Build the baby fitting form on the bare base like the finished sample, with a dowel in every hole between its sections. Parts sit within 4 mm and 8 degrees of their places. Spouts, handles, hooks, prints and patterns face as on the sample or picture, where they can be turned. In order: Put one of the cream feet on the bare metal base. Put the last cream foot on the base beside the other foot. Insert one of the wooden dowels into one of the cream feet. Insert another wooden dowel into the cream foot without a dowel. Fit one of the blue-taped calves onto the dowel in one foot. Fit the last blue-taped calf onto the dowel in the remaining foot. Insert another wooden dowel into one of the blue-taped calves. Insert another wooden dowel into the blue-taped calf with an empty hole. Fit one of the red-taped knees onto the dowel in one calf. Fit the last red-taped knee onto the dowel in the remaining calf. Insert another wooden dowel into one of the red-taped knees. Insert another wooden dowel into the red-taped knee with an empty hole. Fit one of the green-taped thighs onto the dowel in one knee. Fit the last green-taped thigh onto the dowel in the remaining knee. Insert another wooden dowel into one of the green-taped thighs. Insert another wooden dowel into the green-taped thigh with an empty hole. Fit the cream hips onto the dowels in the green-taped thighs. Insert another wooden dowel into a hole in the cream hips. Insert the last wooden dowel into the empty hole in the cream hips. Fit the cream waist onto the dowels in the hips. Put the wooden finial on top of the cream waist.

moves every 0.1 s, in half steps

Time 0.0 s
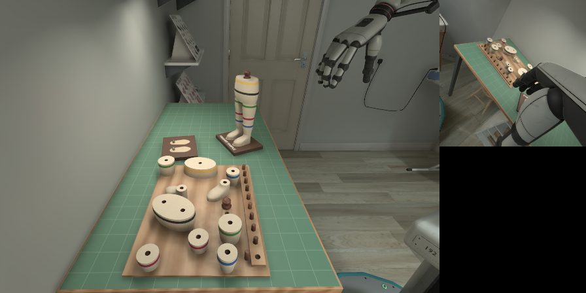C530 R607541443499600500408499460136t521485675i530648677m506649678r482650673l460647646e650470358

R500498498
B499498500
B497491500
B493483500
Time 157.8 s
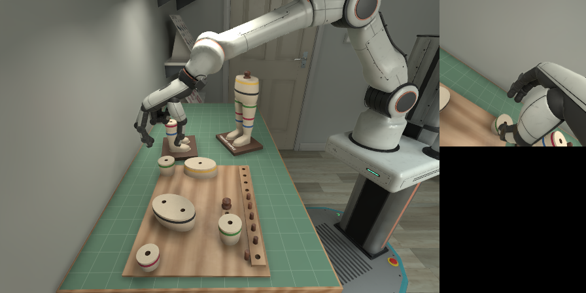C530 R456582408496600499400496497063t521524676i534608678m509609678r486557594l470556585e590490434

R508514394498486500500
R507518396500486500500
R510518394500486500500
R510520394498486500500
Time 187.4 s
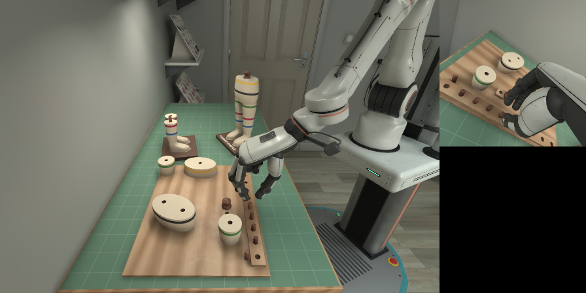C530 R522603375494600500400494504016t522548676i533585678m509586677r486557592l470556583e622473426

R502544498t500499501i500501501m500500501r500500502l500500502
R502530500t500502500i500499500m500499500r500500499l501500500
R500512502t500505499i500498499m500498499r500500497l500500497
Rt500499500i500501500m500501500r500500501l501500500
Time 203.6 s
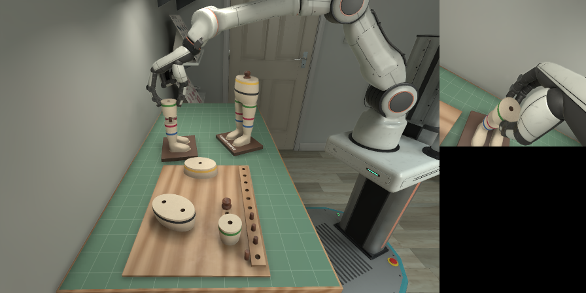C530 R454564455496600497400496505049t522531676i534602678m509601678r485561579l469559572e592488451

R502506498
R502508498
R504508498
R504504500
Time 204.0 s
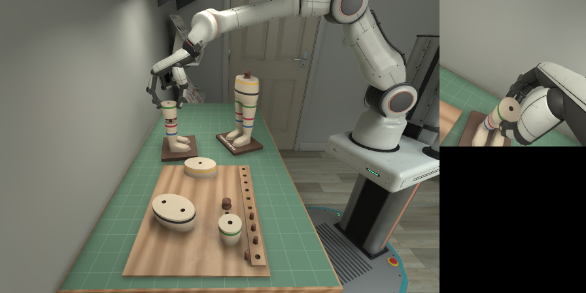C530 R454566455496600497400496505049t522531676i534602678m509601678r485561579l469559572e592488451

hold
R502504500
hold
hold
hold
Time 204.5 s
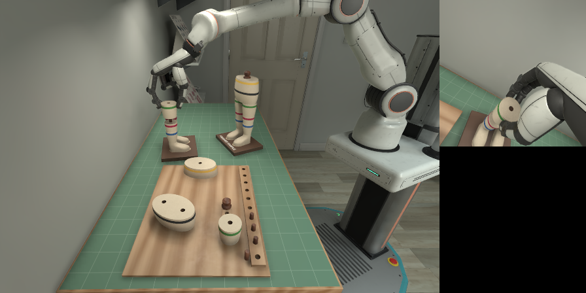C530 R454566455496600497400496505049t522531676i534602678m509601677r485561579l469559572e592488451

R504508500
R504512500
R504516500
R504516500
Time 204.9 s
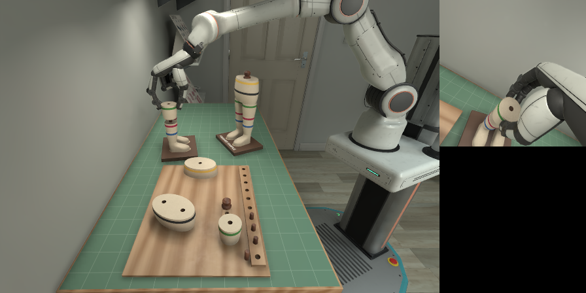C530 R454567455496600497400496505048t522531676i534602678m509601677r485561579l469559572e592488451

R504518500
R504518500
R504518500
R506518499
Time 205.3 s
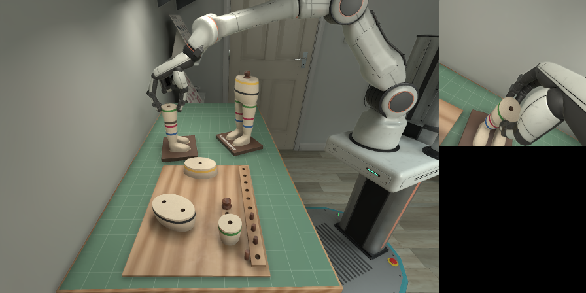C530 R454569455496600497400496505048t522532676i534602678m509601677r485561579l469559572e591488451

R506522499
R506526501
R506530501
R506532501
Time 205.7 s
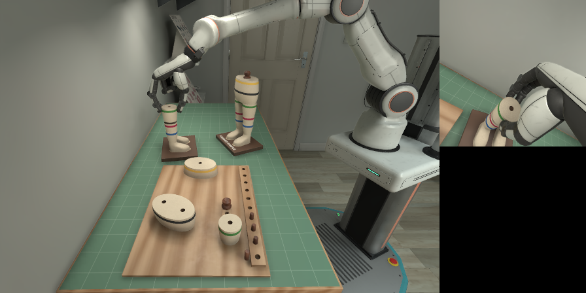C530 R454570455495600497400495505048t522532676i534602678m509601677r485561579l469559572e591488451

R508534499
R508536501
R508534501
R508532501
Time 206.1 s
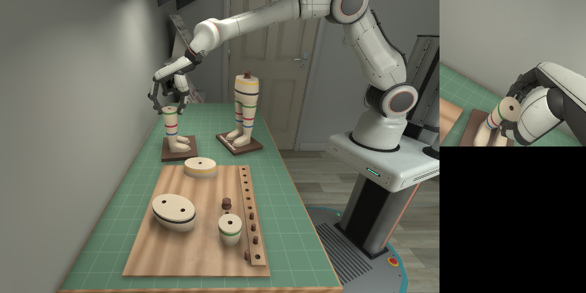C530 R454572455494600497400495505048t522532676i534602678m509601677r485561579l469559572e592488451

hold
hold
R506528501
R504522500
R504516500
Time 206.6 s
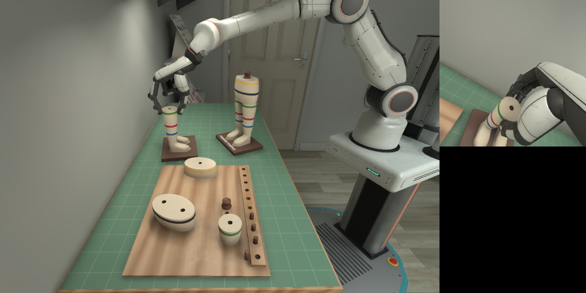C530 R454572455495600497400495505048t522532676i534602678m509601677r485561579l469559572e591488451

R504512500
R504508500
R502502500
hold
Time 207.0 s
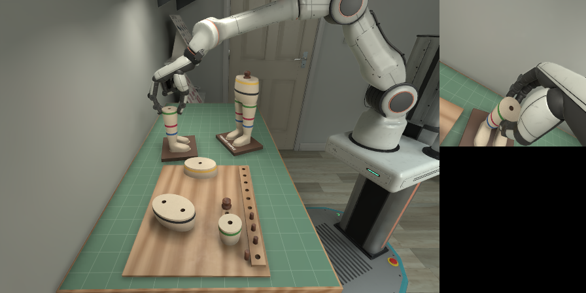C530 R454572455496600497400496505049t522532676i534602678m509601677r485561579l469559572e591488451

hold
hold
R502498500500500500500
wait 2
R504498500
Rt500510499i499494499m500495499
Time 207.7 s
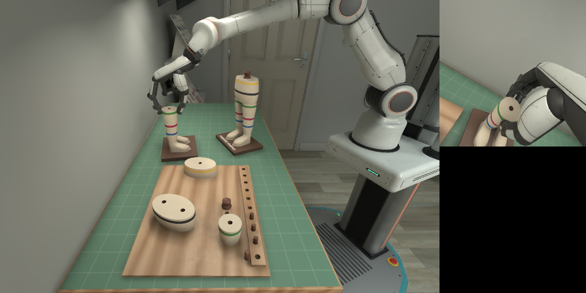C530 R454572455496600497400496505049t522532676i534602678m509601678r485561579l469559572e591488451

R504500500t500502500i500499500m500499500
R504502498t500499500i500501500m500501500
Rt500499500i500502500m500502500
R504500500t500498500i500502500m500502500
R502498500t500498500i500502500m500503500
R502490500t500493500i500507500m500508500r501498503l500498503
